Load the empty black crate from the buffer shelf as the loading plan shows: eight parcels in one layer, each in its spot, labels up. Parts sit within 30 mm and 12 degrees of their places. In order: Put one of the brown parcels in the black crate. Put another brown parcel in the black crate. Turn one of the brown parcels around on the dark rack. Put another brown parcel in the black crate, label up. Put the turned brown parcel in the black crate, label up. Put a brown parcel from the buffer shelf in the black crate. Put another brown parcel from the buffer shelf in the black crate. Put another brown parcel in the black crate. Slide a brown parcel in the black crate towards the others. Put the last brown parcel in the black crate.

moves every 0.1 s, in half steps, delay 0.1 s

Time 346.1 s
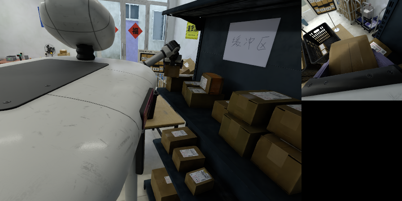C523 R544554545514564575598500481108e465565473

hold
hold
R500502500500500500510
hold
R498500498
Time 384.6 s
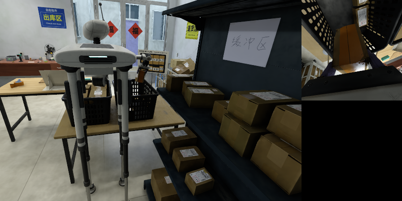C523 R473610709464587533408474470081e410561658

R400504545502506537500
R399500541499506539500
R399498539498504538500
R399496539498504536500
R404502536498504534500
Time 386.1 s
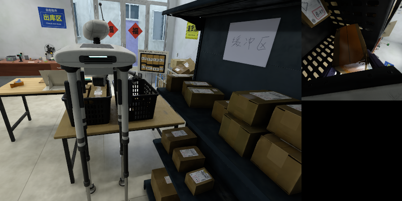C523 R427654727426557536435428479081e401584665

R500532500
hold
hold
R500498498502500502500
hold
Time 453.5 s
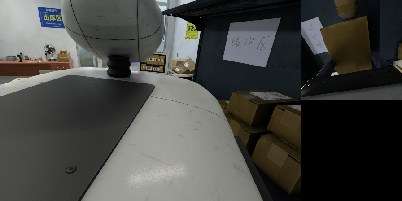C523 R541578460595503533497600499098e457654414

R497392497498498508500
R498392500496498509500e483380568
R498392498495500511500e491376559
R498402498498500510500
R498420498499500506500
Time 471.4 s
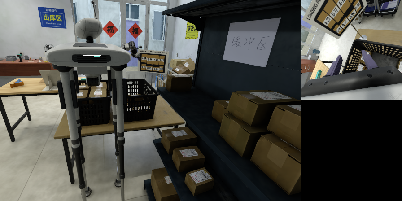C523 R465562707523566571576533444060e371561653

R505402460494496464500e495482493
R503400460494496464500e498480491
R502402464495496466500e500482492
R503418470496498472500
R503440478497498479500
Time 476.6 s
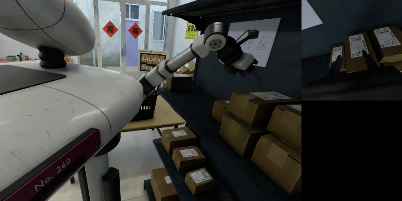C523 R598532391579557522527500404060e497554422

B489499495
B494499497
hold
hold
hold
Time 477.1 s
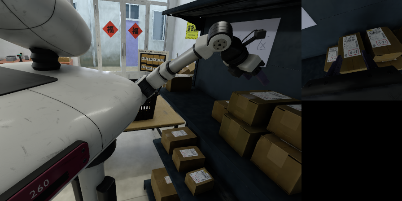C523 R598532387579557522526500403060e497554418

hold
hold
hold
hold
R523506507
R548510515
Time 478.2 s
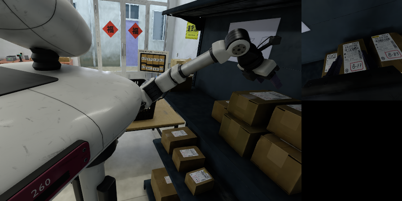C523 R617536392579558521526500403060e506556413

R586520528
R586518528
R583520525
R565526519
R544532514
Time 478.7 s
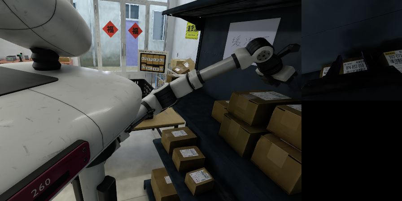C523 R641542400579558521526500403060e521557397

R519530508
R500526502
R480516498
R466506495500502500500e479516538
R449500497
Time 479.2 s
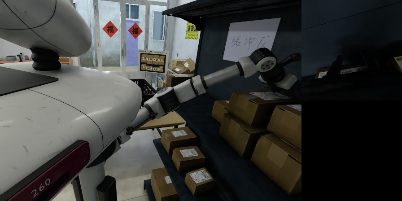C523 R642548401579557522526501403060e519562402

R438502502
R431504507
R435504508
R452504506
R471504502
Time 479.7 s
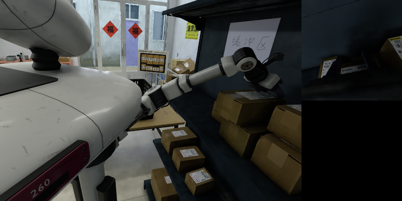C523 R626548401580557521525500403060e508564415

R488504499
hold
hold
R500486500
R500466502502500500540
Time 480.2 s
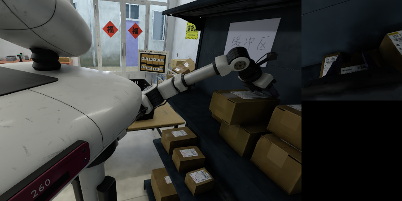C523 R624548401579557521525500403060e507563416

R504450511509506498540
R507450522517510498540
R511460533525514497540
R514468538530518496540
R513472542532520495536
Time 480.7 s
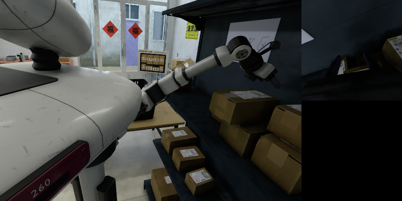C523 R625537407582553522517514403081e507558413

R511474541532520495500
R511474541532518495500
R514474540532518495500
R514474538532518495500
R512476538530520494500
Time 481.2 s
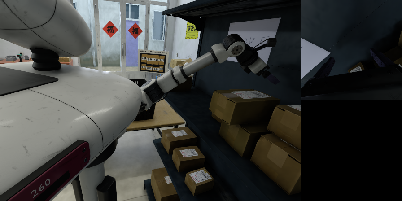C523 R629530418588543521501543410110e505558414

R508478537530520492500
R507480534530520492500
R504484530528522492500
R502488527528524492500
R499492524527524490500
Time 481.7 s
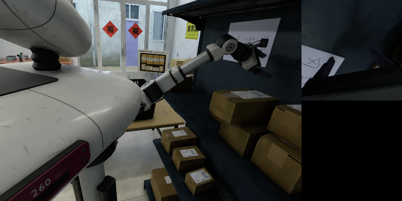C523 R630525426593534515489564424110e504559416

R496496520525526489500
R491500512523528491500
R488504510521528490500
R484508507519530488500
R481514502519532488500
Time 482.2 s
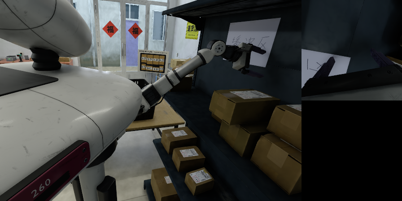C523 R628524431597523496479582447110e502568422

R478518497517532487500
R475520492515532489500
R472524490513534489500
R468528487511534488500
R465532484511534488500
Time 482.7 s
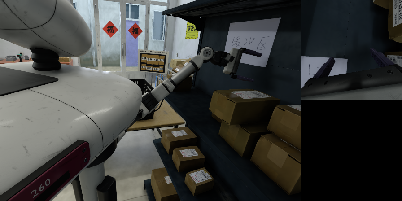C523 R621530429594515470475591467110e501581426

R463532481510536490500
R464534480508536490500
R464534480508536490500
R461534481508536490500
R459534481508536490500
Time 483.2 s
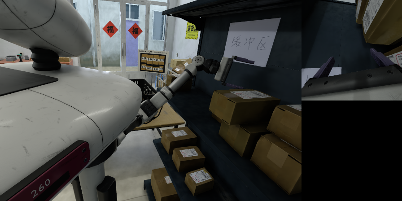C523 R611538424581510442477596483110e502590426

R461536481508536490500
R461536481508536490500
R461536483508534490500
R459536483508534490500
R458536485510536490500
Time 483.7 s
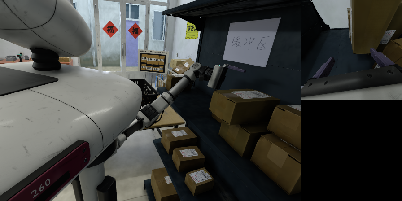C523 R601548419559508420484599498110e504594425

R458536485510536490500
R459536483508536492500
R460536485508534492500
R465530490508528492500
R473522492506522493500
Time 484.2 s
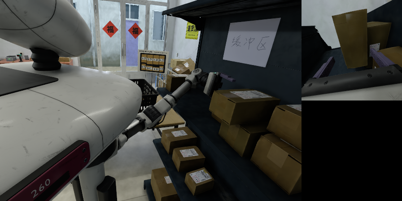C523 R590558415532511406494599509110e507594423

R485512495
R497504497502504500500
R500500500
hold
R500500498
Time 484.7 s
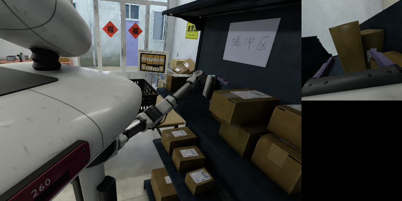C523 R587560414525512404497599512110e508593422

R503500486
R506502475
R508502465
R508502463
R511500461
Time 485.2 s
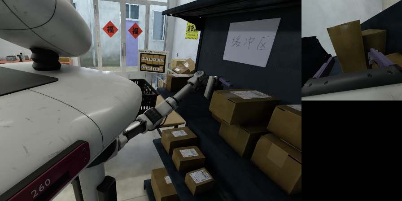C523 R588560408525513404497599512110e508598422

R511500461e513524489
R507500467e508520492
R505500477
R503500488
hold
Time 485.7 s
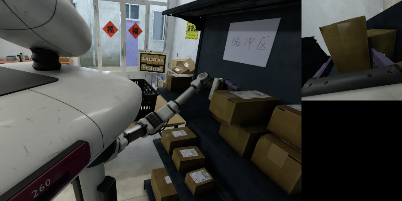C523 R591560400525513404497599512110e510602420

hold
hold
R500494500
R500486500
R500484498
R500486498
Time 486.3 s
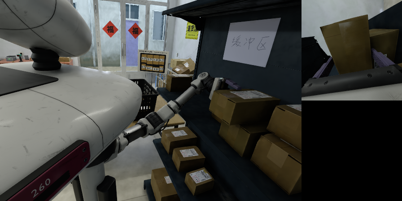C523 R591558400525513404497599512110e510600420

R500490498
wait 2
R500500500500500500460
R500500500500500500460
R500500500500500500460
hold
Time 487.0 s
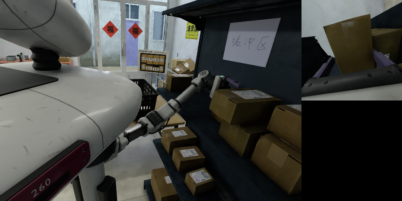C523 R591557400525513404496599512110e510600420

hold
R500498498500500500460
R500498498500500500490
R498498500500500500490
R498496500498500500490
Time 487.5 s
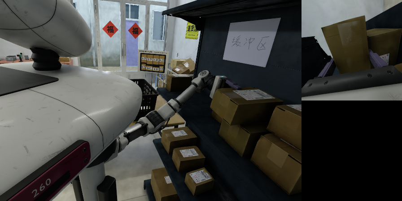C523 R591557399525513404496599513091e510599420

R496486499
R492474498
R488458497502500498500
R488444497506500499500
R493434496512500503500
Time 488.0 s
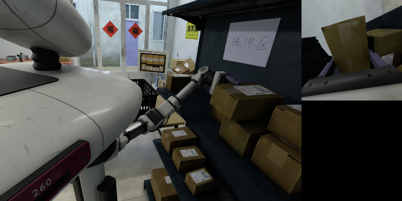C523 R589549399525516405496599516090e510593420

R497430497518500504500
R498438498518500504500
R498452500512500503500
R500474500506500501500
R500490500
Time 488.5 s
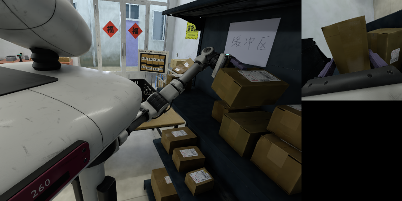C523 R588536399524529407492596528090e512573415

hold
hold
hold
B503500501
B507501503
B513502506
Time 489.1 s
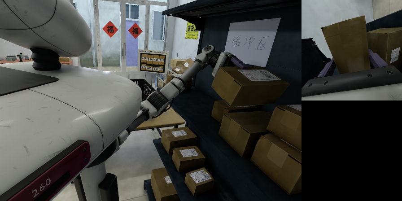C523 R588535400524530408492595529090e512571416

B518503509
B523504512
B528505514
B533505516
B538506518
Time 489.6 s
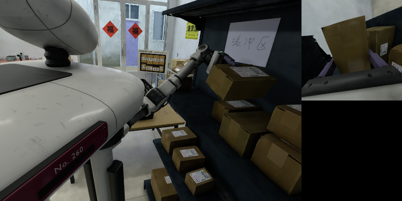C523 R586535418528530409491595529090e509571433

B542507520
B546508522
B550509524
B554509526
B558510528
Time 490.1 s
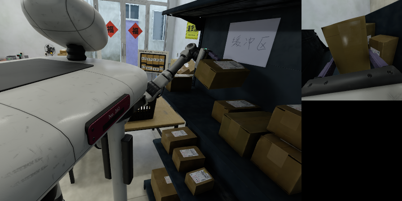C523 R581536450534530411489595528090e504571457

B561511530
B564512531
B566512532
B568512533
B570512534
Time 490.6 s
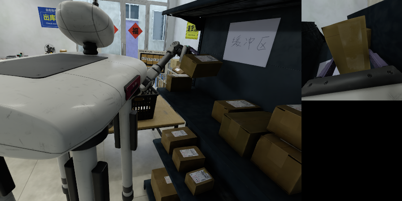C523 R567536505545530416486595526090e488571507

B572513534
B573513535
B573514536
B574514536
B574514536
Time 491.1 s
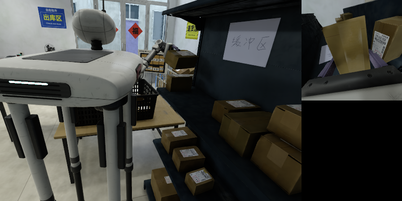C523 R548536555555530422482595524090e471571543

B573513535
B572513535
R500496498498500498500 B572513535
B570513534
B568512533
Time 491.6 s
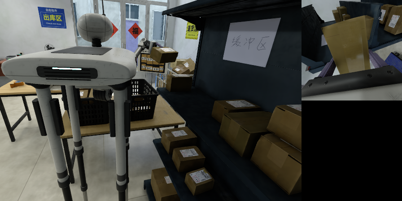C523 R516536613566530431479595522090e439571594

B566512532
B564511531
B561511529
B558510528
B554509526
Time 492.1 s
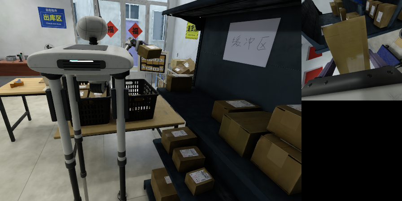C523 R484536656573530439477596519090e411571627

B550508524
B546508522
B542507521
B538507519
B533506516
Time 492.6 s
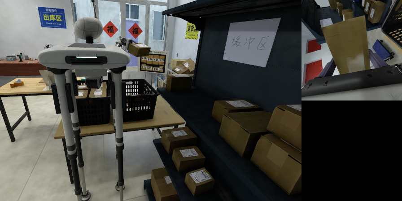C523 R458536684578530445476596517090e388571648

B528504513
B523503511
B518503509
B513502506
B507501504
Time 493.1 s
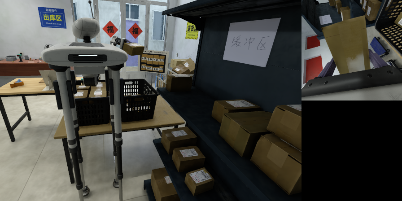C523 R444536698581530449475596516090e377571658

hold
hold
hold
hold
hold
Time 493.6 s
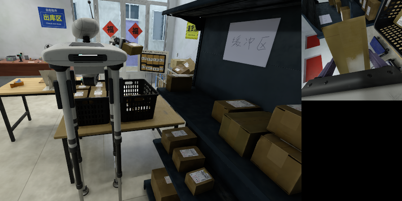C523 R443535699581530449475595516090e376571658

hold
hold
R506508501498490502500
R512520501495478503500
R516530502495470505500
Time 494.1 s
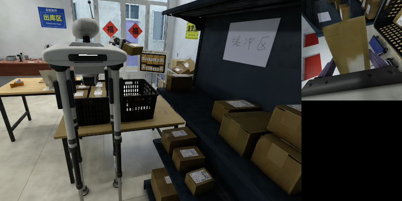C523 R444538699584531456472595512090e372577659

R516534502493466505500
R518536500493466505500
R518536500493464505500
R518536502494464507500
R518536502494464507500
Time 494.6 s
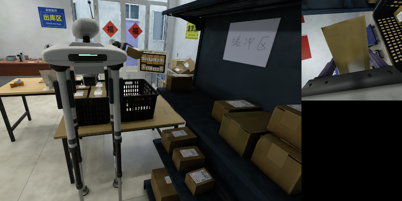C523 R449547700592534481465594498090e361591659

R518538502492464506500
R516538502493464505500
R516536502495464505500
R516536502494464507500
R514536501494464507500e477502493
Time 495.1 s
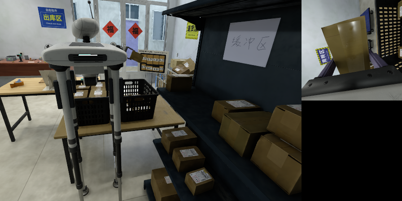C523 R454559701590542514462590477090e349598656

R514536501494464507500e485504495
R514536501495466505500e483498494
R515536499495466505500
R513536499494464507500
R513536499494464507500
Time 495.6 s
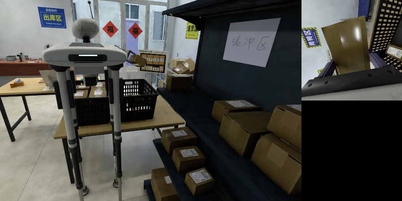C523 R458569701577549540467585460090e345595655

R513536499494464507500e511484505
R513536499494464507500
R511536498494464507500
R511538498494464507500
R511536498496464507500
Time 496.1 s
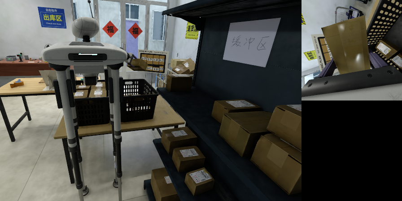C523 R461580701555557560477580445090e350588657

R511536496496464507500
R511534496494464507500
R509536496494464507500
R510536494496464507500
R510536494496466507500
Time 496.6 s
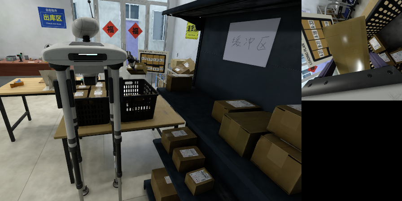C523 R464590700527564572493576435090e363582659

R512534494496466507500
R510536494494464507500e566480500
R510534492494464507500e563458494
R510534492496464507500e560446489
R510532490496464507500e563446485
